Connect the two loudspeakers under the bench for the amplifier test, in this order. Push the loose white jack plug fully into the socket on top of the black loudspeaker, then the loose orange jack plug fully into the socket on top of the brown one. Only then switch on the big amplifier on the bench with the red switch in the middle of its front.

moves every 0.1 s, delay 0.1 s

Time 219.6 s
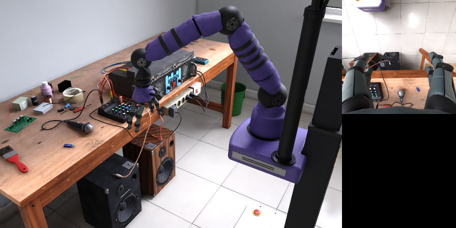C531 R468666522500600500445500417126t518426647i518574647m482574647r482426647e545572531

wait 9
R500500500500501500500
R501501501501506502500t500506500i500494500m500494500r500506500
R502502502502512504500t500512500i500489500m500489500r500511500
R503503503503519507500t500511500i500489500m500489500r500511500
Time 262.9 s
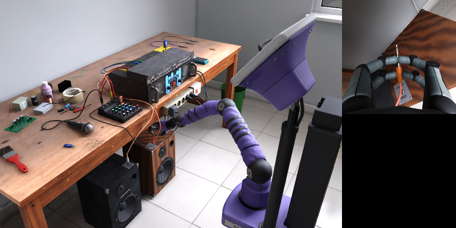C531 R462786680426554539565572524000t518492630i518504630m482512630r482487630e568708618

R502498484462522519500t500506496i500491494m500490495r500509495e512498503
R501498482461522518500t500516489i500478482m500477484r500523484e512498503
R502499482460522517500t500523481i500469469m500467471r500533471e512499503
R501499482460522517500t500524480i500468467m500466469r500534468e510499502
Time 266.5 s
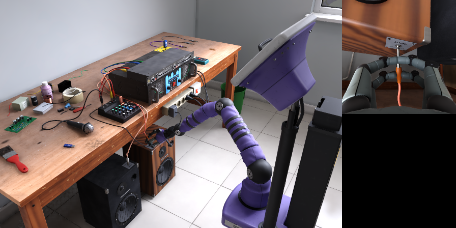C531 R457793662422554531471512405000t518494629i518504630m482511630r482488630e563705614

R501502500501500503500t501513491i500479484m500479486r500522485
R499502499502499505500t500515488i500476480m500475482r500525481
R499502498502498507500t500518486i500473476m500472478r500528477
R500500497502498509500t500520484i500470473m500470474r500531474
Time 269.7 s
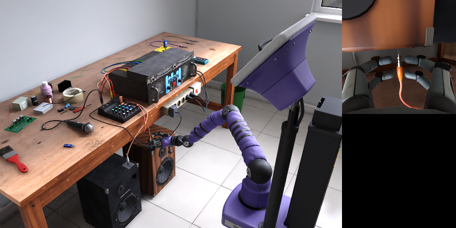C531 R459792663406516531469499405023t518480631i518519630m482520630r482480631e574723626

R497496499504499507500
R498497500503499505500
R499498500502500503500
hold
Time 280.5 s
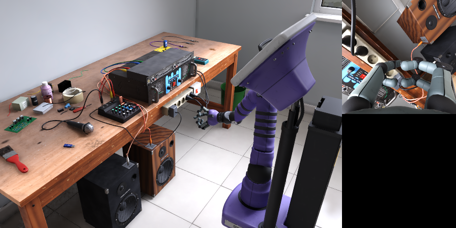C531 R530742654418529549489576437000t500500647i518511608m482511608r482489609e602662570

R500464501515497492500
R498464502515497492500
R495463503515497492500
R491461506515497492500
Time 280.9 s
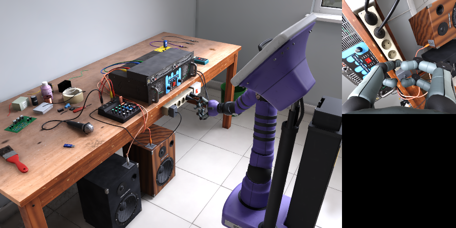C531 R529725655419528552502589455000t500500647i518511608m482511608r482489609e597658558

R486459509515497492500
R481460513514497492500
R476461516513496493500
R477466516510497494500
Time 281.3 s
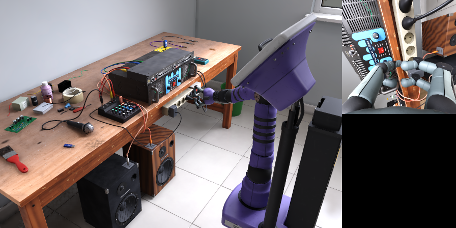C531 R521708660420526553515596476000t500500647i518511608m482511608r482489609e595658555

R481474513507498495500
R487482509506498497500
R492489505504499499500
R496494502
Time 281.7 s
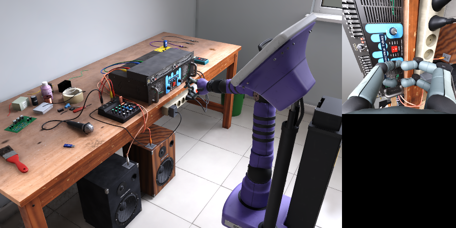C531 R514699665419526553521597485000t500500647i518511608m482511608r482489609e595658557

hold
R500500501500500500500
hold
hold
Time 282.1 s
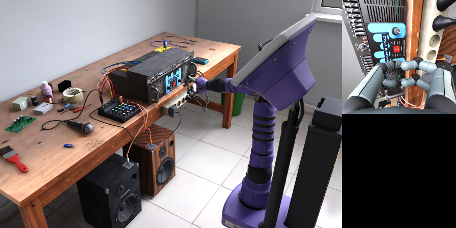C531 R514699665420526553521597485000t500500647i518511608m482511608r482489609e595658558

hold
hold
hold
R501501499
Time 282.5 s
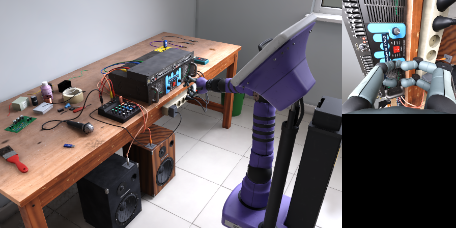C531 R514699665420526553521597485000t500500647i518511608m482511608r482489609e595658558

hold
R500500500
hold
R498500502
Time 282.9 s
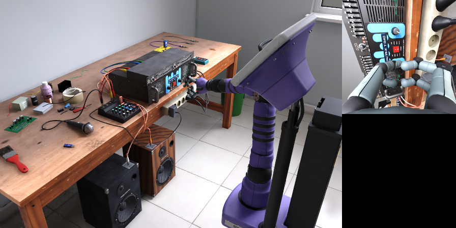C531 R514699665420526553521597485000t500500647i518511608m482511608r482489609e595658558

R490501513
R481503523500500499500e504508532
R477503522e503509533
R480500516
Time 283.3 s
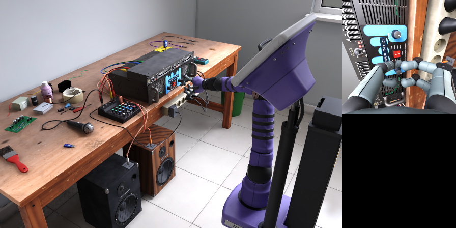C531 R507700672420527553522596485000t500500647i518511608m482511608r482489609e596661569

R485499510
R490499506
R494500504
R495500503
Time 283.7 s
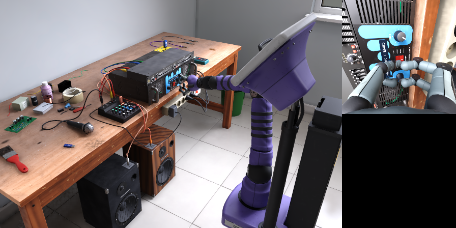C531 R502700676420527553522596485000t500500647i518511608m482511608r482489609e595663574

R496500503
R496499502
hold
hold
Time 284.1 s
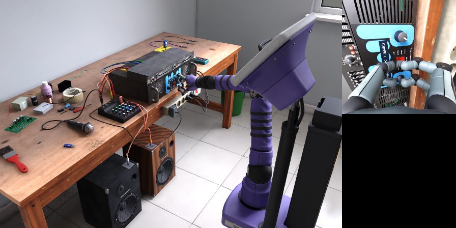C531 R501700677420527554522596485000t500503646i518511608m482511608r482489609e595663575

Rt501496502
hold
Rt501495502
hold
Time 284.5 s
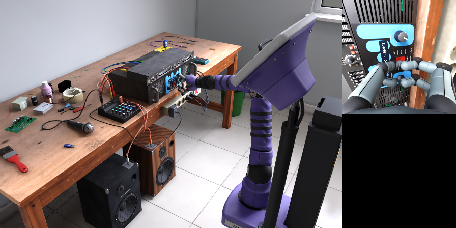C531 R501700676420527554522596485000t500503646i518511608m482511608r482489609e595663575

Rt500494502
R503500498t500494503
R512499492t500494503
R522499486t500496502
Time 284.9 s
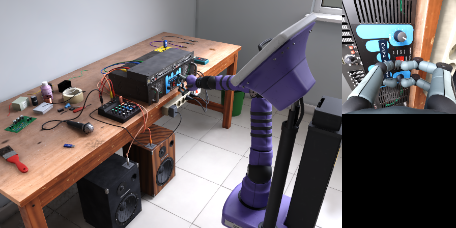C531 R503700675420526554522596485000t500497648i518511608m482511608r482489609e595662573

R531500480t500502499
R536500476t500503499
R539499474t500503499
R538500475t500502499
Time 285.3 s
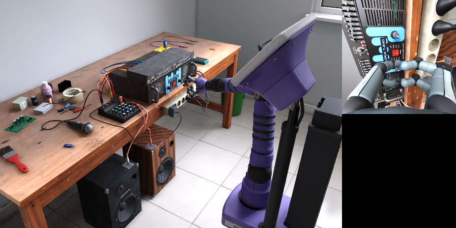C531 R518700665420526554522597485000t500499647i518511608m482511608r482489609e596658557

R535500477
R527500483
R514500491
hold
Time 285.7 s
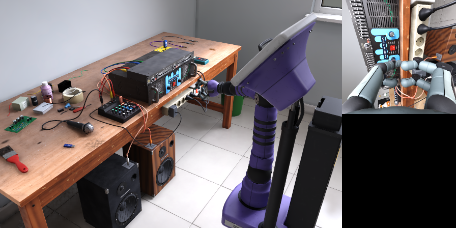C531 R529700657420526554522597485000t500500647i518511608m482511608r482489609e594657546

hold
hold
R483500511
R466500522
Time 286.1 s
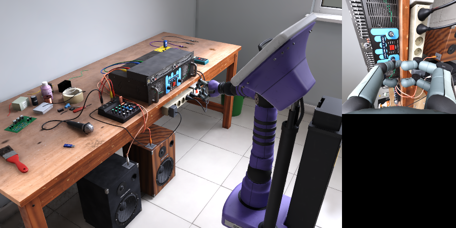C531 R527700659420526554522596485000t500500647i518511608m482511608r482489609e594657549

R459501526
R461500524
R467501521
R473500517e502509529
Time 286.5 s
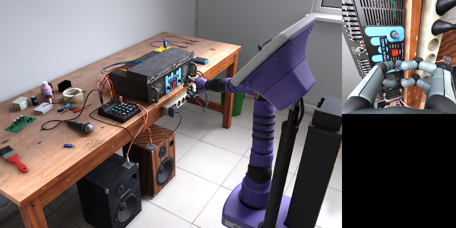C531 R510700670420527553522596485000t500500647i518511608m482511608r482489609e596660565

R480500513
R486499510
R491499505
R496500503
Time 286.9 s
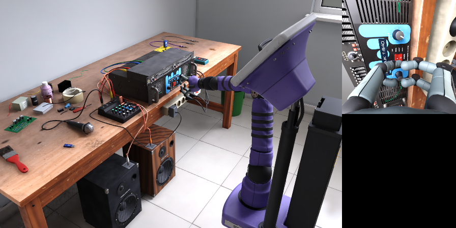C531 R503701674420527553522596485000t500500647i518511608m482511608r482489609e596663572

hold
hold
hold
R497499502
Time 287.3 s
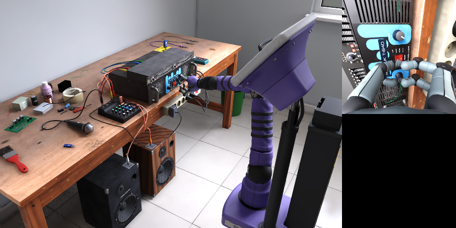C531 R503701675420527553522596485000t500500647i518511608m482511608r482489609e596663573

R494499504
R494500504
R494500504
R494499504
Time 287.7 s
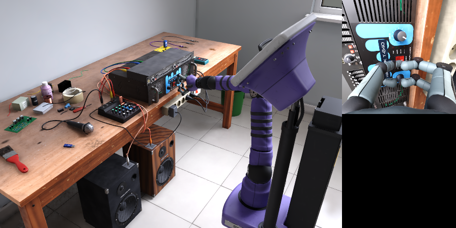C531 R501700676420527554522596485000t500502645i518511608m482511608r482489609e595664575

R494499504t500497502
R494501503
hold
Rt500492504
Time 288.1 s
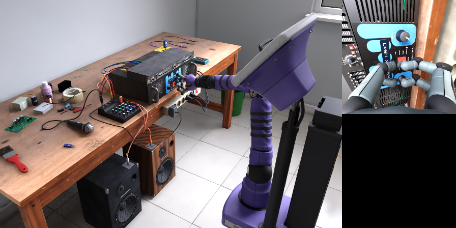C531 R500700677420526554522596485000t500506644i518511608m482511608r482489609e595664576

Rt500491505
Rt500489505
Rt500488506
R497502501t500487506
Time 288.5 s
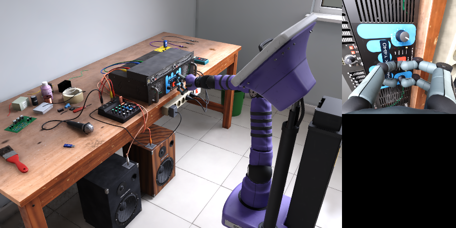C531 R500700677420527554522596485000t500505644i518511608m482511608r482489609e595664576

R504502496t500486506
R514500490t500486506
R526497482
R536499477t500503499
